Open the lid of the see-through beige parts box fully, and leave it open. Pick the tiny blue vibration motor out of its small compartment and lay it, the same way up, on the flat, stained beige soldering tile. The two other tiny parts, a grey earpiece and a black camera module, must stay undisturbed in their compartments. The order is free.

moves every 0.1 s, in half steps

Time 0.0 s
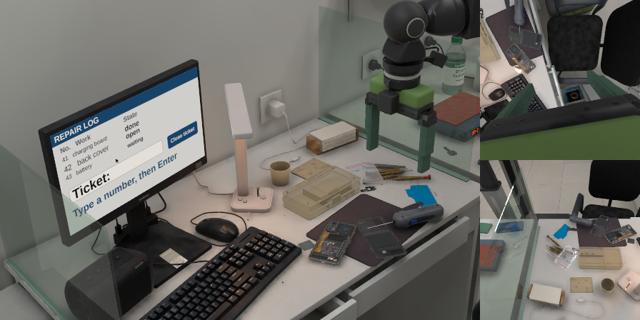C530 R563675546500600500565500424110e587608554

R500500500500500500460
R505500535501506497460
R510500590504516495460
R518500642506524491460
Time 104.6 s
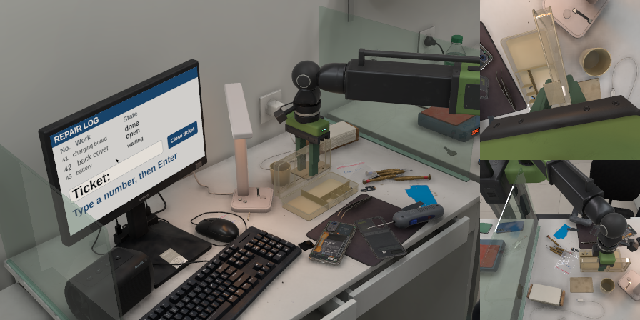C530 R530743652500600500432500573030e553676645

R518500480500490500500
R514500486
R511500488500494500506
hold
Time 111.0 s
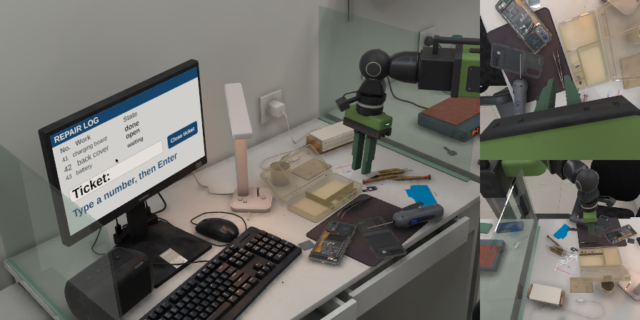C530 R560732630489599491436500577020e591665629

R499574498e496562498
R500574500e497562499
R500576500e497562499
R500576500e498562501
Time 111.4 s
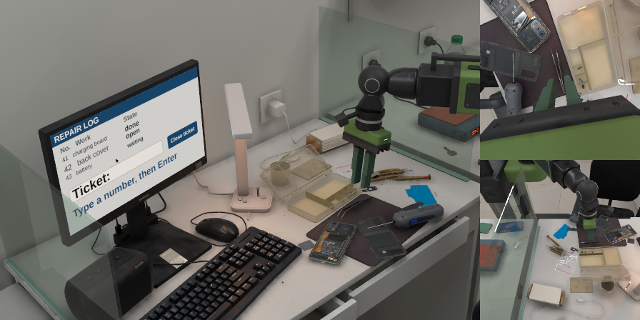C530 R560742630490599492436500577020e591675629

R500574500e498562501
R500572500e498562501
R500562500e502562503
R500548500e502548503
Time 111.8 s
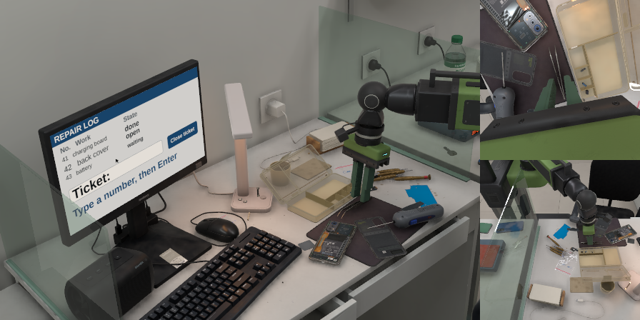C530 R560752630490599492436500577020e591685629

hold
hold
hold
hold
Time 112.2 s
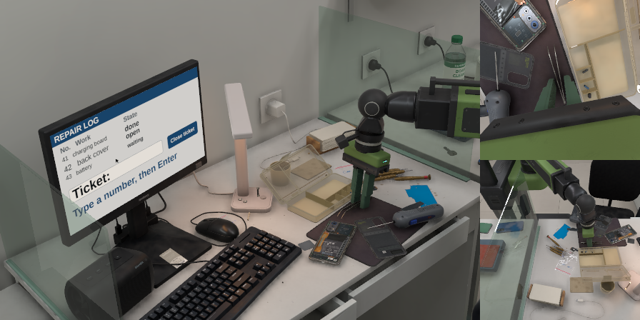C530 R560755630489599491436500577020e591689629

R500500500500500500489
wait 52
R500500500500500500505
hold
hold
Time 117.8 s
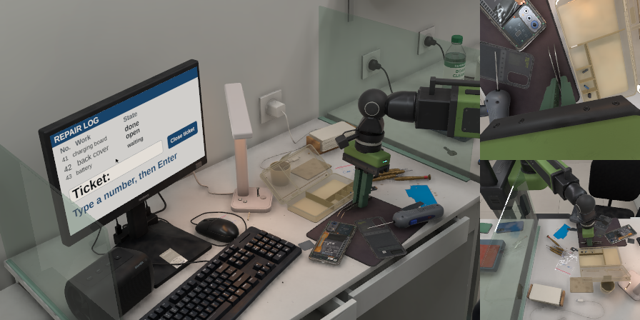C530 R560755630489599491436500577007e591689629

hold
hold
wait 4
R500500500500500500496
hold
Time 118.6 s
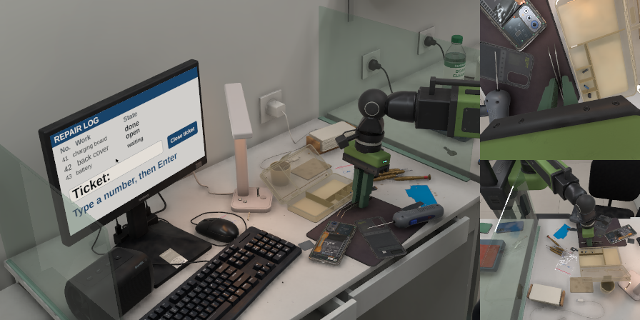C530 R560755630489599491436500577012e591689629

hold
hold
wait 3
R500500500500500500497
hold
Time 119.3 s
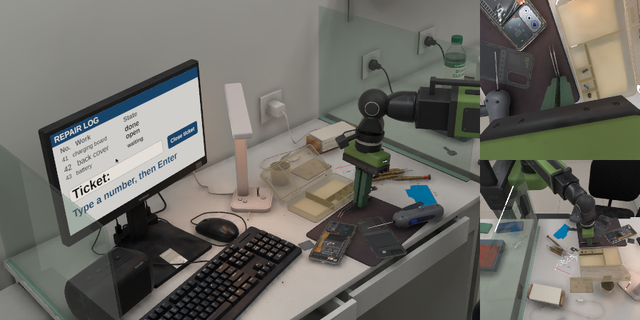C530 R560755630489599491436500577002e591689629

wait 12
R499498498
R499496498
hold
hold
